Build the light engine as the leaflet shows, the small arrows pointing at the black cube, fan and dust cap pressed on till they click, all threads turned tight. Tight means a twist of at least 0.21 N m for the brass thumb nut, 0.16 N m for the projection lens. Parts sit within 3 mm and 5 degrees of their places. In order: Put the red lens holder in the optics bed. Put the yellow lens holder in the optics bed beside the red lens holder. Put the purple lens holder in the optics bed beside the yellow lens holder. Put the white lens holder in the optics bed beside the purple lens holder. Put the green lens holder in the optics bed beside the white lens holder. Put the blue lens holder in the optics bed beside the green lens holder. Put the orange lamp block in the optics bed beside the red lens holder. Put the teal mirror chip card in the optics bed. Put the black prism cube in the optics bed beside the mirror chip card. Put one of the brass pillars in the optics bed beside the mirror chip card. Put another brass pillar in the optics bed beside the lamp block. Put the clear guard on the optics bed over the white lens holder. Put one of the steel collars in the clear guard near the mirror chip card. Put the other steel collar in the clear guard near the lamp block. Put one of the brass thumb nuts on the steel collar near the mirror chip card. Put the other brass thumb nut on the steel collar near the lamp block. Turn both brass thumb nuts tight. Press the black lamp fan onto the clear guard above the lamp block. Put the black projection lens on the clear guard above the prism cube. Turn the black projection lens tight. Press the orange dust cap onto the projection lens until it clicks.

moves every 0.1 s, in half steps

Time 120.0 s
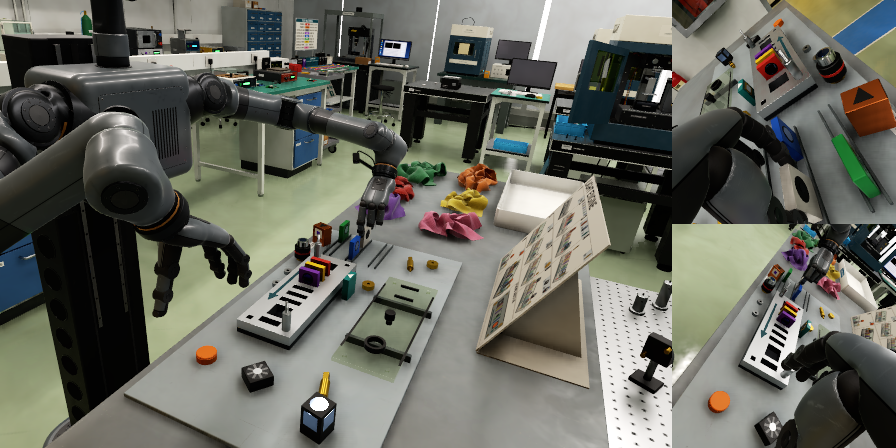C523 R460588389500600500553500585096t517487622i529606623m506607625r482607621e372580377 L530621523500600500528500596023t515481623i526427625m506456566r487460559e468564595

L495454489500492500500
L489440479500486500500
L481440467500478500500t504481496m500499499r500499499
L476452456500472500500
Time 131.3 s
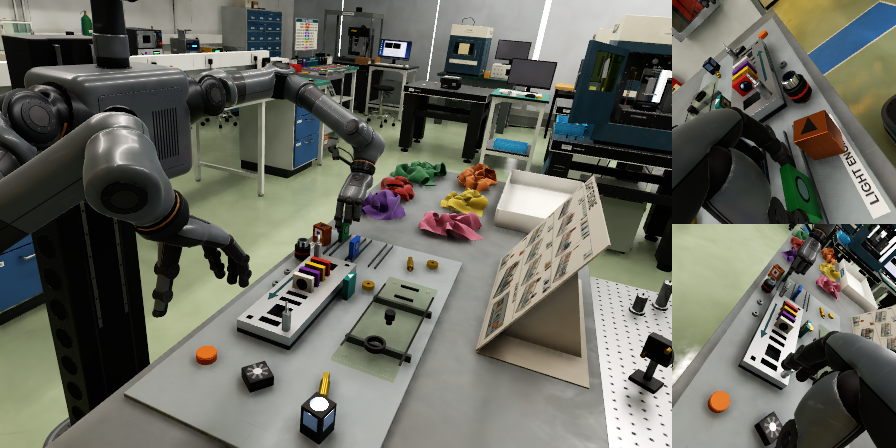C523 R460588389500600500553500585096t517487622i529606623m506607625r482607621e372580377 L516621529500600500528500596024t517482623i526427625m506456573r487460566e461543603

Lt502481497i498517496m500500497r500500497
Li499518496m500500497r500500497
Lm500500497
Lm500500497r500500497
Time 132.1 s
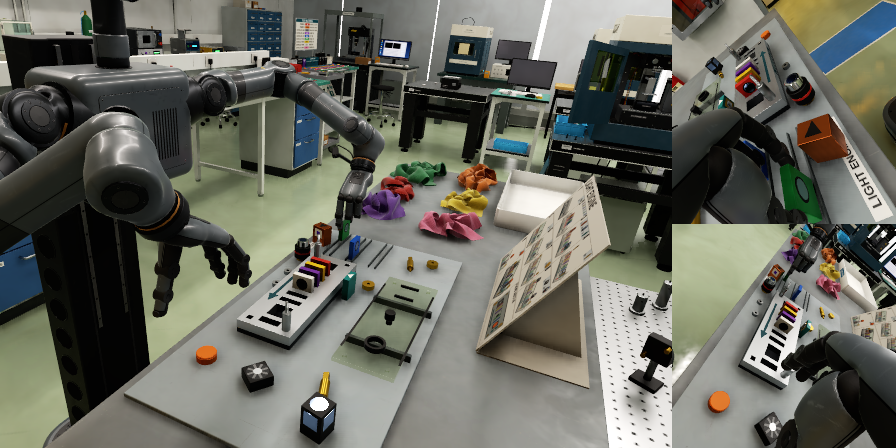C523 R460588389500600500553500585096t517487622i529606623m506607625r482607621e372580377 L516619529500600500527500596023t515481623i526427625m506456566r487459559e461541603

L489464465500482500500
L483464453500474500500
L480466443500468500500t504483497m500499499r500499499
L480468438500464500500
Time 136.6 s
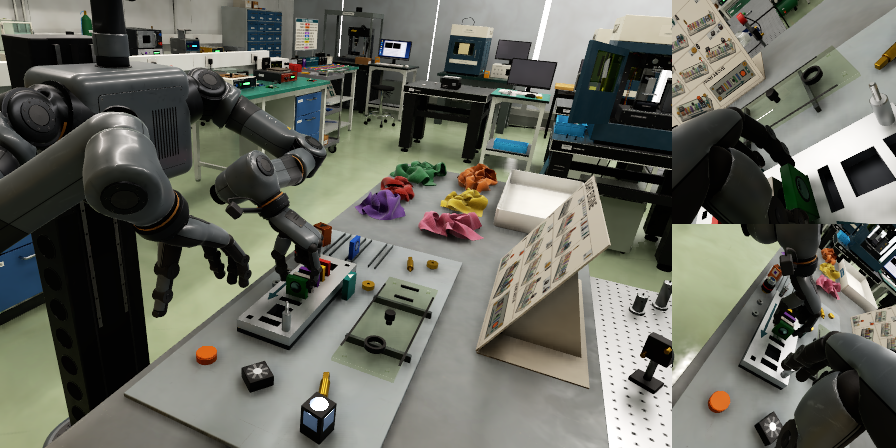C523 R460588389500600500553500585096t517487622i529606623m506607625r482607621e372580377 L491616448500600500403500525023t517481623i526427625m506455563r486457556e486581543

L500516500t503487498i499514497
Lt501495499i500505499
L500502500t500501500i500499500
Lt500501500i500499500
Lt500502500i500498500
Lt500502500i500498500
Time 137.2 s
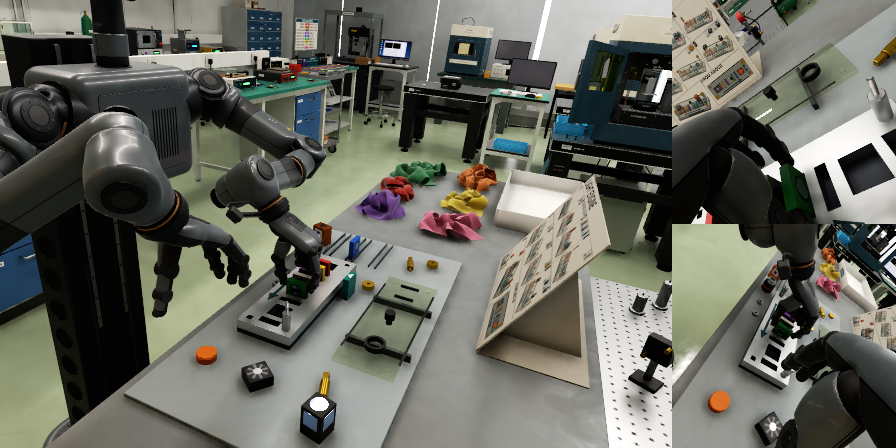C523 R460588389500600500553500585096t517487622i529606623m506607625r482607621e372580377 L491618448500600500403500525027t516483623i526424625m506455563r486457556e486582543

Lt500505500i500495500m500500502r500501502
Lt500506500i500494500m500501505r500501505
Lt500504500i500496500m500502507r500501505
Lm500501508r500501505
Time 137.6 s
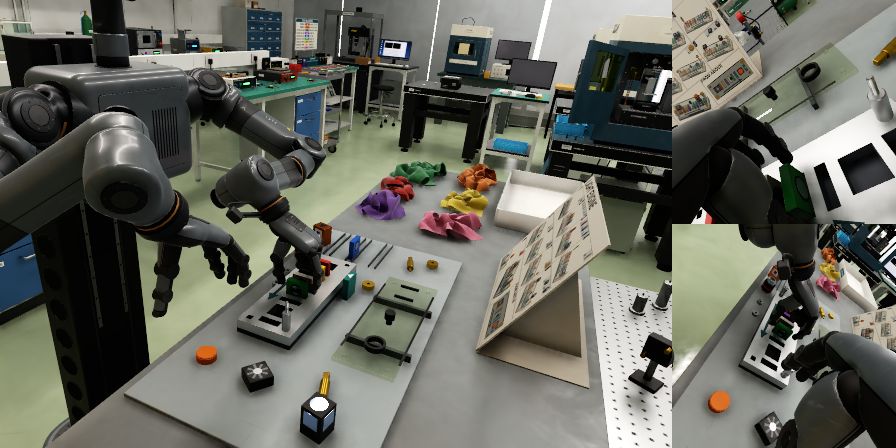C523 R460588389500600500553500585096t517487622i529606623m506607625r482607621e372580377 L491618448500600500403500525034t516488623i527419625m506456568r487458561e486582543

Lm500500506r500501505
Lm500499504r500501504
Lr500501503
Lm500500501
hold
L500498500r500500501
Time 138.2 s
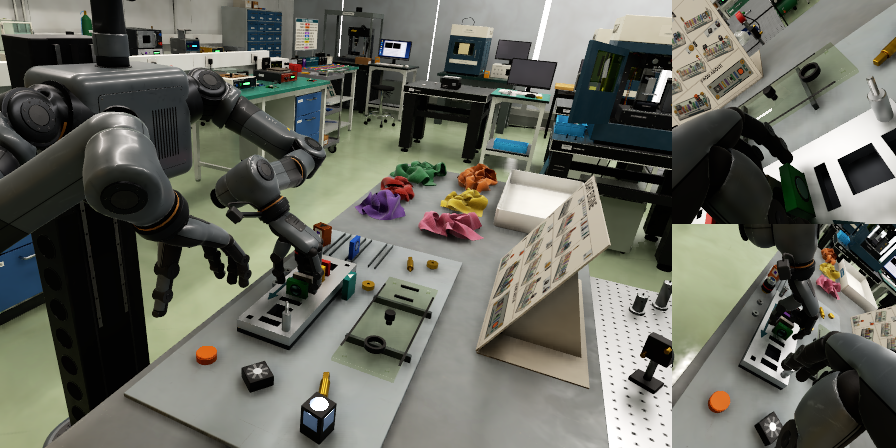C523 R460588389500600500553500585096t517487622i529606623m506607625r482607621e372580377 L491618448500600500403500525035t516489623i527419625m506456574r487460566e486582543

L500488500
L501474502t500501500i500499500e506486499
L504466507500506500500e510480511
L508466516500514500500
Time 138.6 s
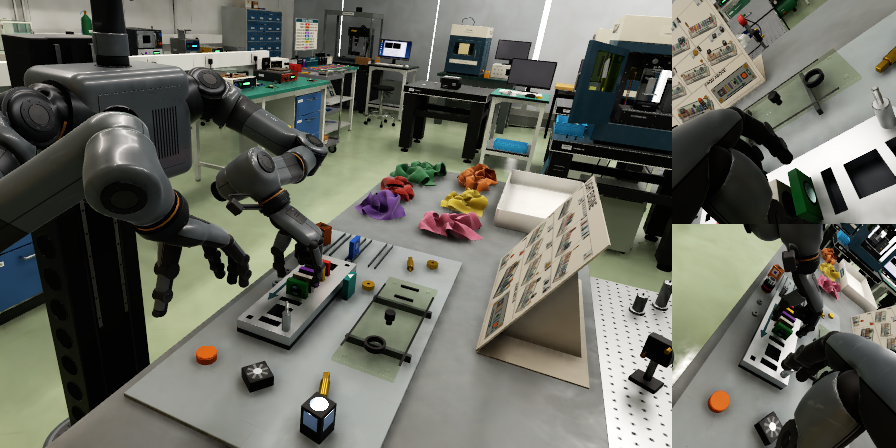C523 R460588389500600500553500585096t517487622i529606623m506607625r482607621e372580377 L491614448500600500404500526035t516489623i527419625m506456575r487460567e487579543

L514474529500522500500
L522482540501528502500
L525488546501534502500
L523490547500536500500
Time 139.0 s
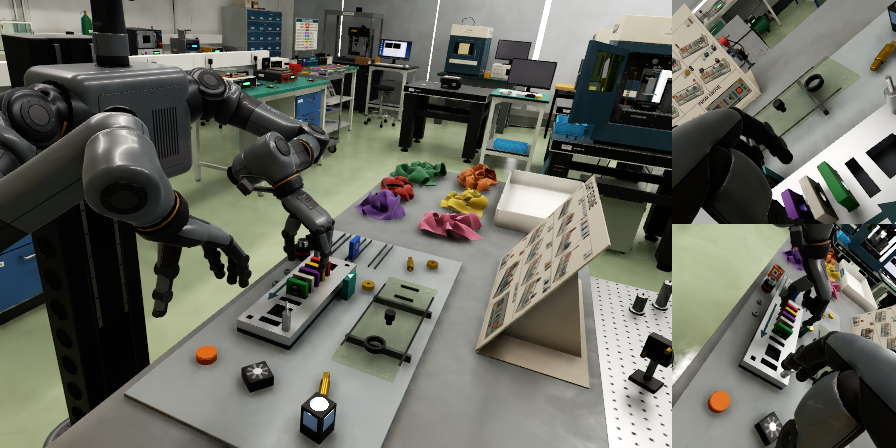C523 R460588389500600500553500585096t517487622i529606623m506607625r482607621e372580377 L495609456499600500411499545036t516489623i527418625m506456575r487460567e487575557

L523490547500536500500
L525490546500536500500
L525490546500536500500e482454576
L523490547500536500500
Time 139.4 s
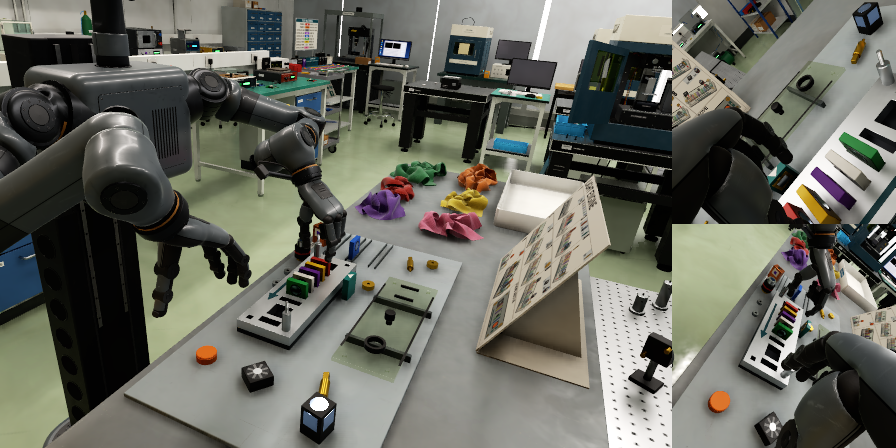C523 R460588389500600500553500585096t517487622i529606623m506607625r482607621e372580377 L500607466500600500427500568036t516489623i527418625m506456575r487460567e484567574

L523492547501536502500
L524490544499536503500
L525492546498536501500
L525498546500536500500
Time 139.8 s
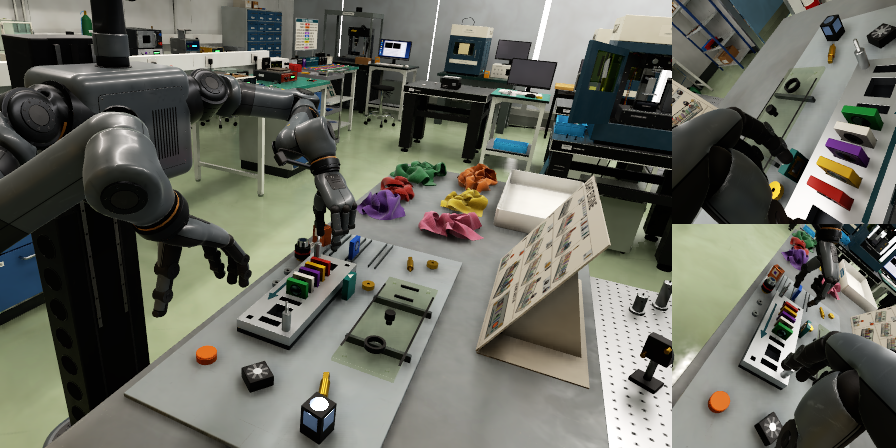C523 R460588389500600500553500585096t517487622i529606623m506607625r482607621e372580377 L506605476500600500448500585036t516489623i527418625m506456575r487460567e479556586

L525504546500536500500
L525508546500536500500
L525512546501536502500
L525514546501536502500
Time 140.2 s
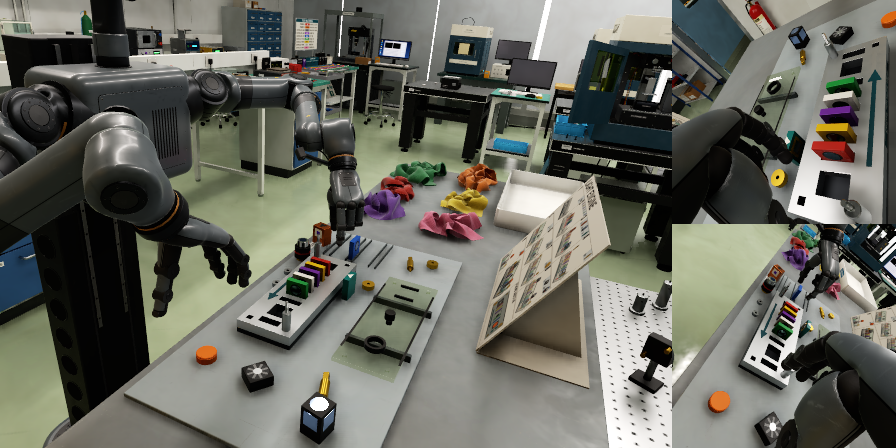C523 R460588389500600500553500585096t517487622i529606623m506607625r482607621e372580377 L511607485499600500472500596036t516489623i527418625m506456575r487460567e474548592

L525514546500536500500
L523516547500536500500
L523516547500536500500
L525516546502536499500
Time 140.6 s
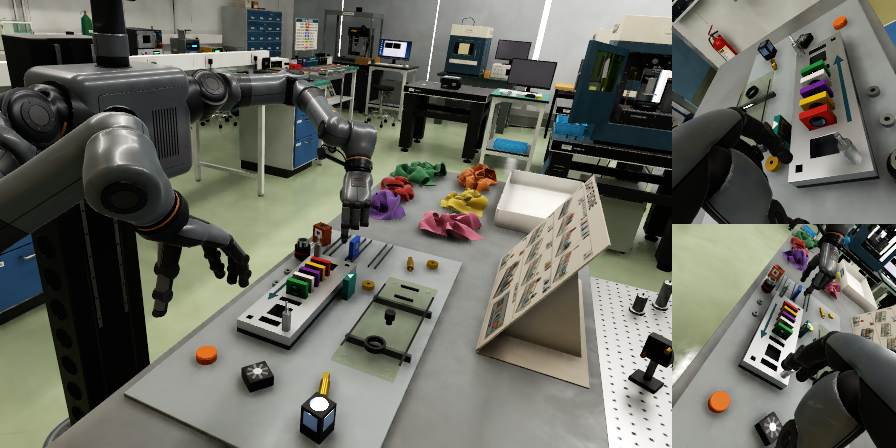C523 R460588389500600500553500585096t517487622i529606623m506607625r482607621e372580377 L516610495500600500499500600036t516489623i527418625m506456575r487460567e472546594

L524516544503536501500
L523514542501536502500
L517510534500530500500
L513508527500522500500e506500495
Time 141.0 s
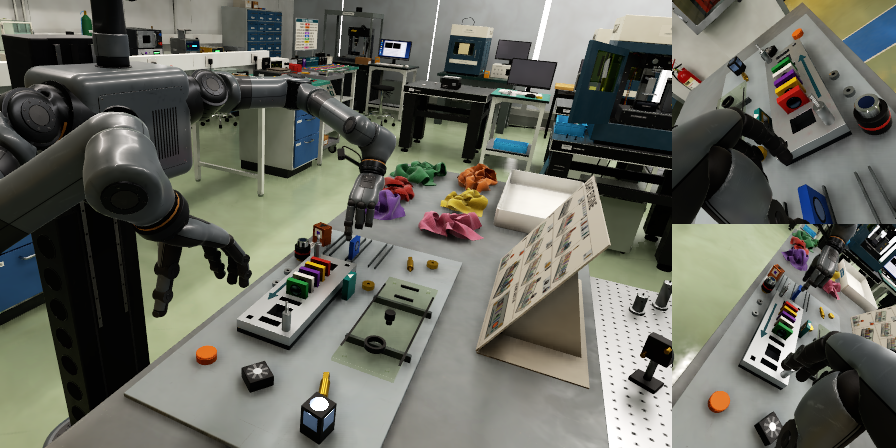C523 R460588389500600500553500585096t517487622i529606623m506607625r482607621e372580377 L521613503499600500522500598036t516489623i527418625m506456575r487460567e473548593

L507506514e504498496
hold
hold
hold
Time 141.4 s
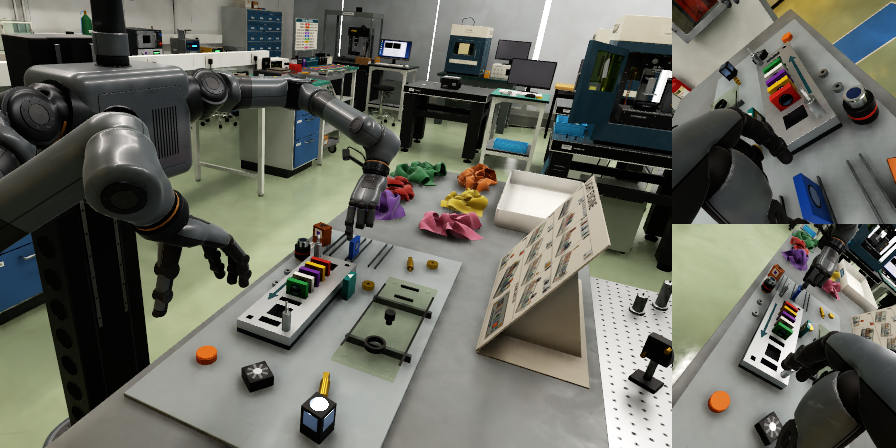C523 R460588389500600500553500585096t517487622i529606623m506607625r482607621e372580377 L522614506499600500528500596036t516489623i527418625m506456575r487460567e474548592

L500506500
L500516500
L500524500
L500526500t501497500i500503500
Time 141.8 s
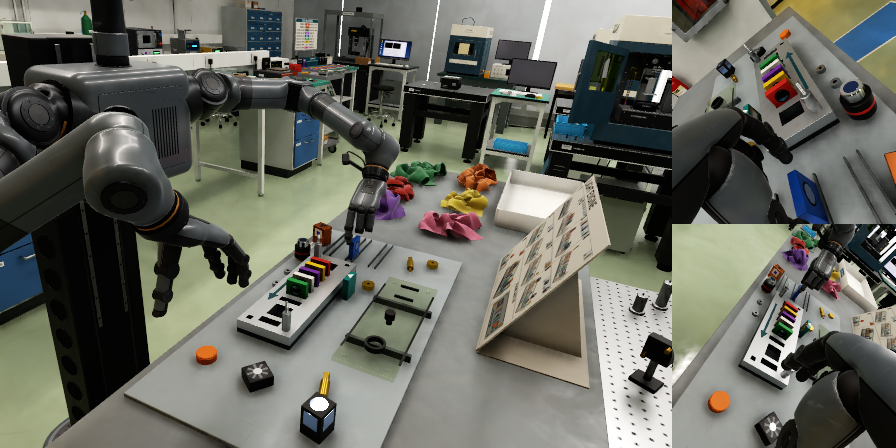C523 R460588389500600500553500585096t517487622i529606623m506607625r482607621e372580377 L522618506499600500528500596036t516489623i527418625m506456575r487460567e474550592

L501524502t501496500
L500518500t501490500i499509499m500500498r500500498
Lt500498500i500502500m500500501r500500499
L500502500i500499500m500500501r500501500
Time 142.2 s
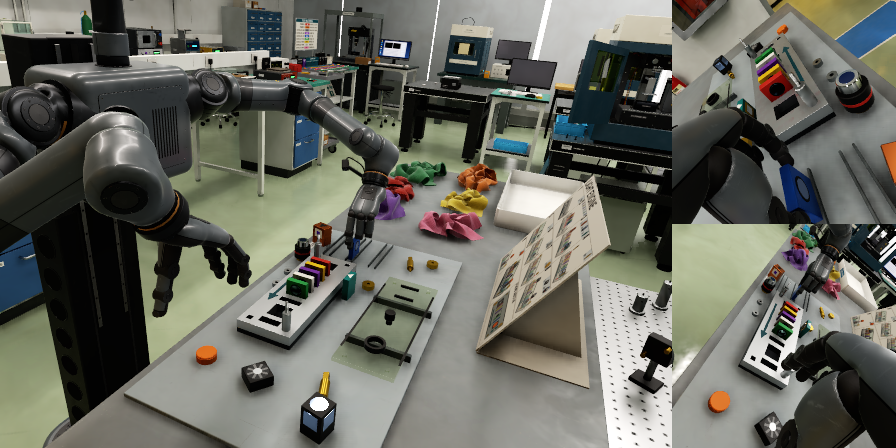C523 R460588389500600500553500585096t517487622i529606623m506607625r482607621e372580377 L522621506499600500528500596027t517484623i526424625m506456574r487460566e475552591

Li500502500r500500501
Li500505500
Li500505500
Li500504500
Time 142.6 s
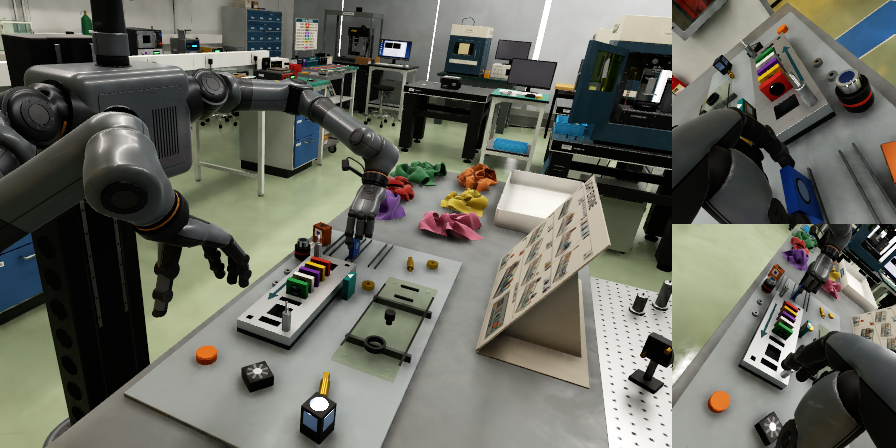C523 R460588389500600500553500585096t517487622i529606623m506607625r482607621e372580377 L522621506499600500528500596028t517485623i526427625m506456575r487460567e475552591

Lt500499500i500501500
Lt500492500i499507499m500500498r500500499
Lt501484498i499513497m500500497r500500497
Lt502481497i499517495
Lm500500497r500500497
